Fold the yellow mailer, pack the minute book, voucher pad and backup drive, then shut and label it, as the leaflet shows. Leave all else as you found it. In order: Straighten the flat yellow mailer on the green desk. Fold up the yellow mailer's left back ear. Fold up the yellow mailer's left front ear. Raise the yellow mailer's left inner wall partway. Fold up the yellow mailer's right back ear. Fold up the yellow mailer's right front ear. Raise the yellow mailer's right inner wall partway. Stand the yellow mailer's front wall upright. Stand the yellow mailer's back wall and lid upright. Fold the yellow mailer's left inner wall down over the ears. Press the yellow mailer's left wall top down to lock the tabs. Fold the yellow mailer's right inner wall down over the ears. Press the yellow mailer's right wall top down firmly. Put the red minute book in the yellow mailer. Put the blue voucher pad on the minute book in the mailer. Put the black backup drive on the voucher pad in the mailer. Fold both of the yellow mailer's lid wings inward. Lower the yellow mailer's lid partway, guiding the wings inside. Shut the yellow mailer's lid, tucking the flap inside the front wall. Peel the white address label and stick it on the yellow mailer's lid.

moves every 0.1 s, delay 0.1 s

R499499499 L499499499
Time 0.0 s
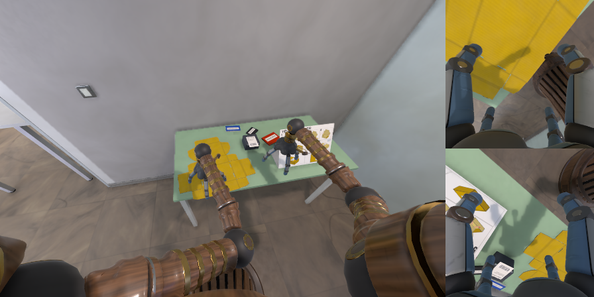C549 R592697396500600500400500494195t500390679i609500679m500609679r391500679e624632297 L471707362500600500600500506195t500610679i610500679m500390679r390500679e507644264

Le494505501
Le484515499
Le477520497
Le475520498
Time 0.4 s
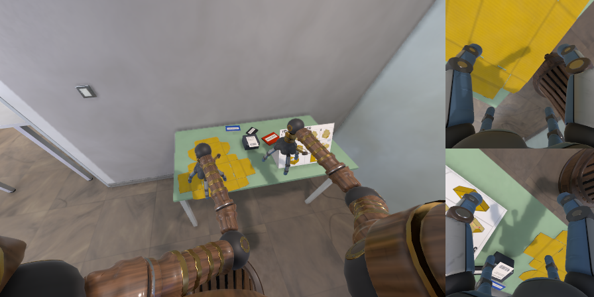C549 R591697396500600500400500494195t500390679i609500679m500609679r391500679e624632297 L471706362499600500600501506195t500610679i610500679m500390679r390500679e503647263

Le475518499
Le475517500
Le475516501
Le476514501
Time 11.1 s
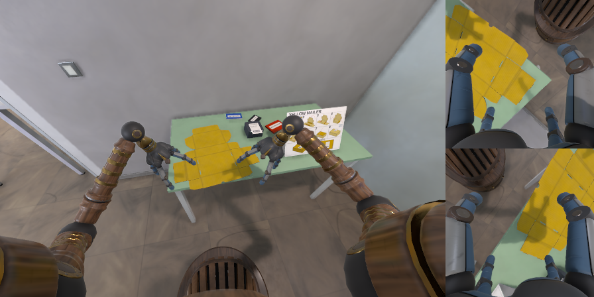C549 R543664363466594498495500600195t500390679i609500679m500609679r391500679e631632288 L432664357535594502505500400195t500610679i610500679m500390679r390500679e368647272

hold
R499504506500499498500t500503500i498500500m500498500r502500500 L501505503500499502500t500497500i497500500m500503500r503500500e493492506
R497508514500498496500t500508500i492500500m500492500r508500500 L501510508499497505500t500492500i491500500m500509500r509500500e486483511
R495514526501496494500t500512500i488500500m500488500r512500500 L501518515499495508500t500488500i488500500m500512500r512500500e482474518
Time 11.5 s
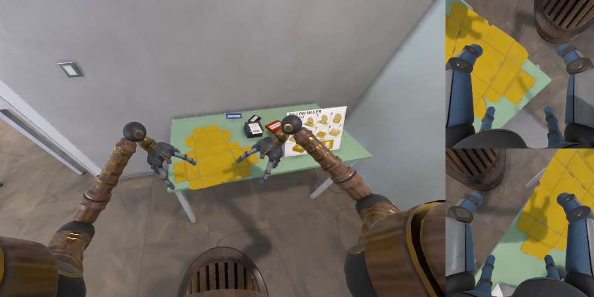C549 R543665365467595498494500600195t500392679i608500679m500608679r392500679e630631290 L432666358533594502507500400195t500608679i608500679m500392679r392500679e367645273

R494519535502495492500t500503501i496500501m500496501r504500501 L502525520499494510500t500497501i496500501m500504501r504500501e482468525
R493523541502494491500t500511503i482500504m500482504r518500504 L503530523498492512500t500488503i482500504m500518504r518500504e491470532
R492525544503493490500t500499499i497500499m500497499r503500499 L503531525498491513500t500501500i497500500m500502500r503500500e505481534
R492525544503493489500t500499498i500500498m500500498r500500498 L504530524499492513500t500501498i500500498m500500498r500500498
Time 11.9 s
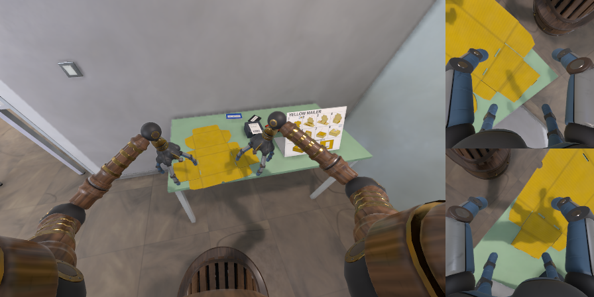C549 R541674381479598497485500599169t500404681i593500682m500593682r407500682e625626304 L433677367517599501518498402168t500595681i593500682m500407682r407500682e361633282

R493524543503494489500t500498498i506500497m500506497r494500497 L504527521499493512500t500502498i506500497r494500497
R493523542503494490500t500510501i487500501m500487501r513500501 L503520515500494509500t500489501i485500501m500515501r515500501
R493521538503494491500t500502500i501500500m500501500r499500500e469485532 L501512509500496506500t500498500i501500500m500499500r499500500
R495516528503496493500e475488524 L500505504
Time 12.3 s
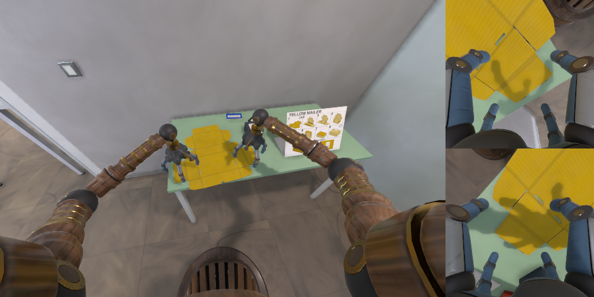C549 R538685399494600497475501597163t500407680i590500680m500590680r410500680e612619320 L433688375501600500527499404161t500592680i589500680m500411680r412500680e367631294

R497509518503498495500 L501501500
R499504508i503500499r497500499 L501499498501500500500
hold
R500500499501499500500
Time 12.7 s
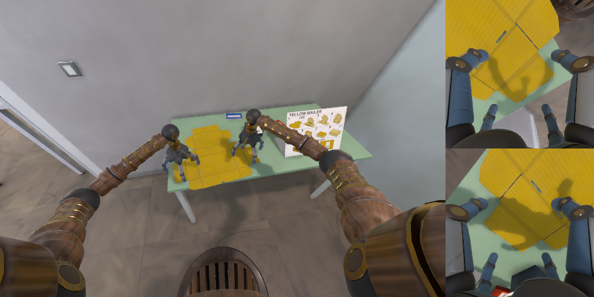C549 R538689406501600499472501596174t500403679i596500679m500597679r404500679e605615327 L434689376500600500528500404173t500596679i596500679m500404679r404500679e369631295

L500500500
hold
R501500499 L500501499
R501508499 L501508499
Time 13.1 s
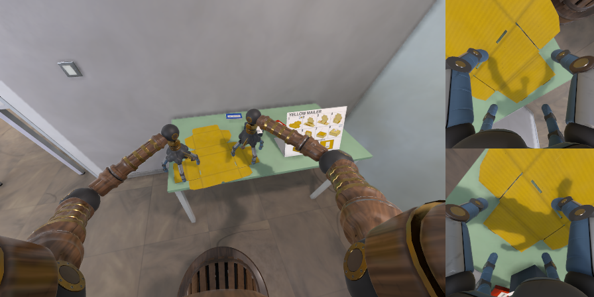C549 R537689407501600500471500596174t500403679i597500679m500597679r403500679e605615327 L434689376500600500528500404173t500596679i596500679m500403679r404500679e369631295

R500516499 L501516500
R500520499500501500500 L501520500
R501518499 L501518500e504503500
R500513499 L501513499
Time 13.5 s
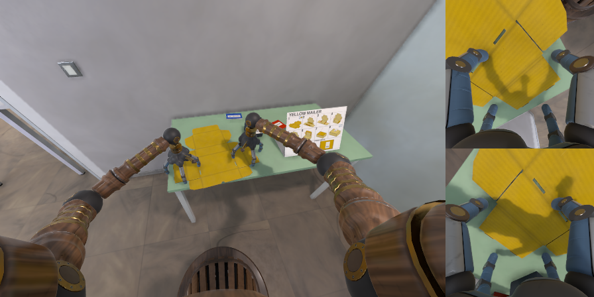C549 R538696407501600499472501596174t500403679i597500679m500597679r403500679e604618326 L434696376500600500528500404173t500596679i596500679m500403679r404500679e370633294

R500507499 L500508499
R500507499 Li500499500
L500506499
Ri500500501
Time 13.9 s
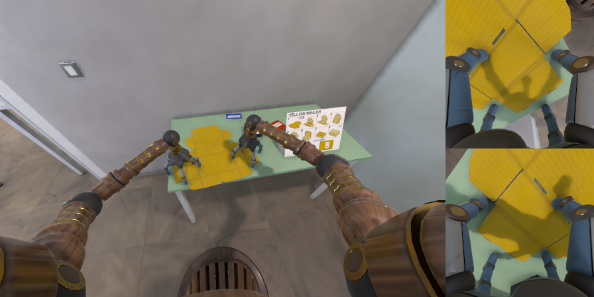C549 R538698408499600500472500596174t500403679i597500678m500597679r403500679e603620326 L434698378502600501528501404173t500596679i597500678m500403679r404500679e370634294

hold
Rt500505500i495500501m500498500r503500501 Lt500497500i495499501m500501500r502500500
R499505498i494500501m500493500r506500500 L502505499t500495500i493499501m500507500r504500500
R498505498m500496499 L503504500m500509500
R497504498t500502500i493500501m500496500 L504504500i492500501m500504500r501500500
R497503498i493500501m500496500r507500501 L504503500i492499501m500505500
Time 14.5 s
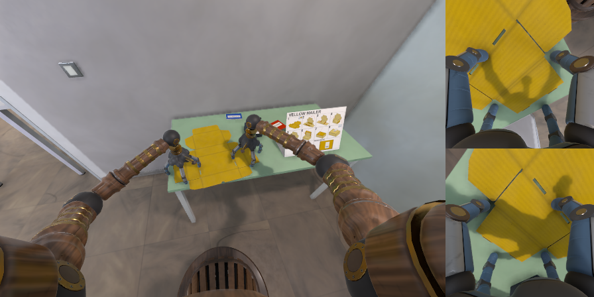C549 R537698408499600500472500596164t500408679i596500678m500592679r405500678e603620326 L434698378502600501528500404166t500593679i596501678m500407679r403500678e370634294

R497503497t500502500i493501501 L504502499t500498500
R497502497t500502500 L504502499t500498500r503500501
R497502498t500503500 L504501500t500497500
R498502498t500501501i493500502m500495501r506500501 L504501500r504500501
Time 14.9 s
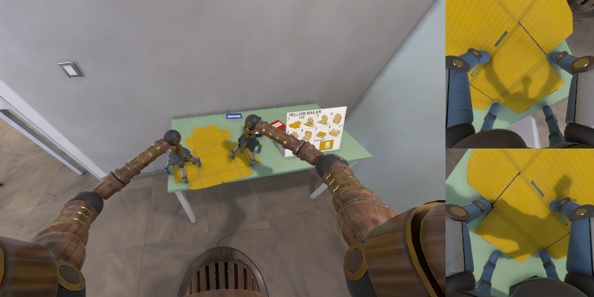C549 R536698407499600499472500596159t500410679i591500678m500588679r410500679e603620326 L435698378502600501528500404161t500591679i592501678m499411679r399500678e371634294

R499502498t500509501i481500502m500482501r518500501 Lt500498500r503500501
Rt500518500i469500500m500471499r530500499
Rt500518500i469500500m500475499r528500499 Lt500492501i482499501m500517501r519500503
Rt500492499i507500500m501511499r485500499 Lt500479501i464500499m500536498r538500502
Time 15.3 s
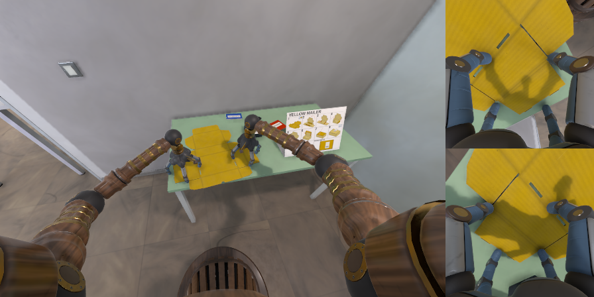C549 R535698407499600500472500596139t500420680i581500679m499578680r425500679e602620326 L436698378502600501528500404157t500589679i589500678m500412679r402500678e371634295

Rt500490499i514500500m500513499r481501499 Lt500469498i449500494m500548493r554500497
Rt500488498i516501499m500515498r479501498 Lt500478498i462500495m500534494r538500497
Rt500497500i516500499m500505499r490500499 Lt500487499i492500499m500521497r513500499
Rt500501500i517500499m500499500r501500500 Lt500495499i517500504m499511499r501500500
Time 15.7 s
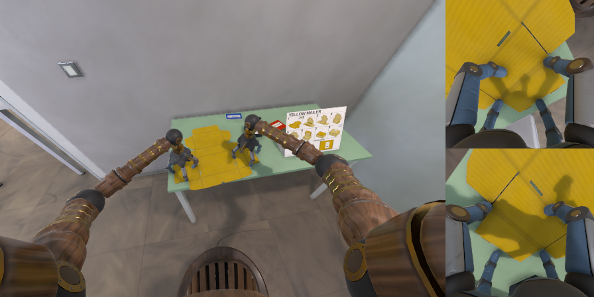C549 R536698407499600500472500596159t500411679i580500679m500589679r410500679e602620326 L436697378499600500529501404131t500578680i545500675m501427679r429500680e371633296

Ri517501498 Lt500503500i528500505m499500500r490500500
R496503496501501498500i519501498r504500501 L500503500500502499500t500509500i530500503m499491500r481500499
R495503492501503498500i520501498 L498503503500504499500r481500499
R494503487500505499500i521501498m500499500e500503499 L494504507500506500500t500506499i527499501m500488499r492500498
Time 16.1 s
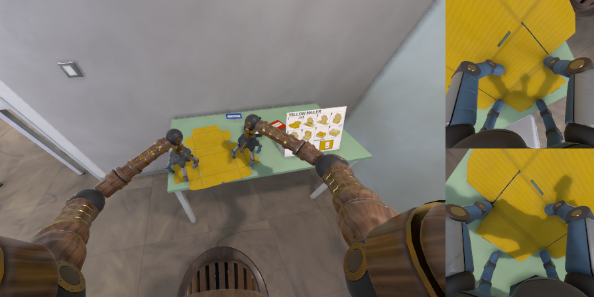C549 R536698406499600500473500596157t500412679i581500679m500589679r411500679e602620326 L435697378499600501528501404135t500581680i560501678m500426679r422500680e371633296

R491503483500507499500i523499497 L492504511499507501500i521499501r500500499
R490503479500509498500i524498497 L490504514499509501500
R488503476500510498500i525497496 L489503517500511501500
R489503477500510499500i526497496 L490503516500511502500i510498500m503497500
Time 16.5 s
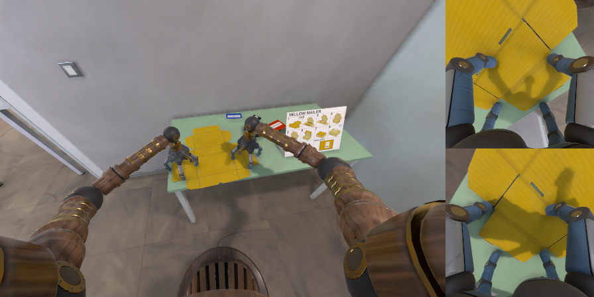C549 R535697401499600500484500599157t500412679i581502679m500588679r412500679e605622323 L432697383501600500518500402151t500587679i578501679m497416679r414500679e370630298

R490503480499508499500i527497496 L493503513500509502500t500501500i513498500m504495500r499500500e502487514
R493503488i527497495 L497503507500505502500i515498500m505495500
Ri527497495 Li517498500m505495500
Ri527497495 Li519498499r499500500
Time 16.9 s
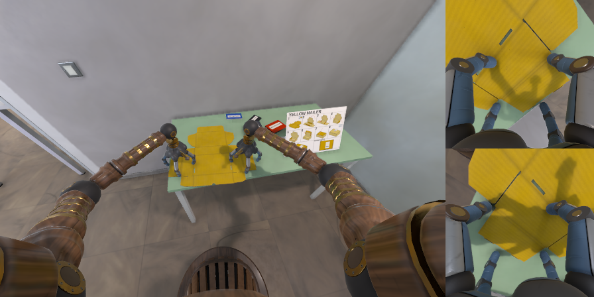C549 R533697394499600500495500600157t500412679i584501679m500588679r412500679e606626319 L427697389501600500506500400154t500587679i578501679m498413679r413500679e369626301

Ri527497494 Li521498499m504497500
R500500499500500500500i528497494 L500500499500500500500i522497498m504498500
Li524497498
L503500499i524498497m500501500
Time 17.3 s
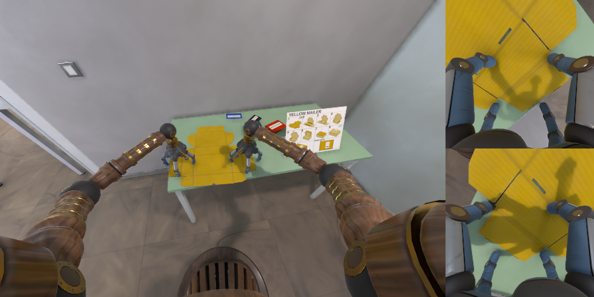C549 R533697394499600500496500600157t500412679i588499679m500588679r412500679e607626319 L427697388502600500506500400157t500587679i580500680m501410679r413500679e369626300

R499499499i489501502 Li497501500m498502500
Ri479502505r502500500 Li488502501
R500499498i480502504 L501499499i487502501
R496500494500501499500i489501502r501500500 L502500501500502501500m499501500
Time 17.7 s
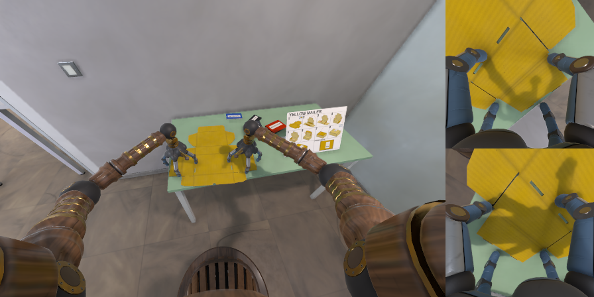C549 R533697394499600500495500600157t500412679i599499677m500588679r412500679e606626319 L427697388501600500506500400156t500587679i595499678m501411679r413500679e369626300

R494501492500502499500 L502501502500503502500
R496501494t500498500
Rt500506501i487499501m500487501r512500501 L501502500500501501500i499499501
Rt500515501i476499500m500476500r524500500
